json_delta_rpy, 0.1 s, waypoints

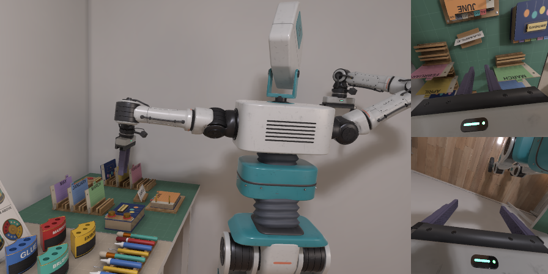R 285 -335 374, 0 0 -100, 0 100 0, 128. L 344 622 136, 2 9 -100, -98 20 0, 31. Base. Camera -1027 360 561, 98 -8 -17, -7 -100 6

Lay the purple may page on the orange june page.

{"right": {"position": {"x": -0.4, "y": -0.4, "z": 0.5}}, "left": {"position": {"x": -3.8, "y": 20.7, "z": 7.6}, "rotation": {"roll": 5.0, "pitch": -1.0, "yaw": 0.0}}, "base": {"forward": -0.4, "left": 0.0, "turn_left": 0.0}}
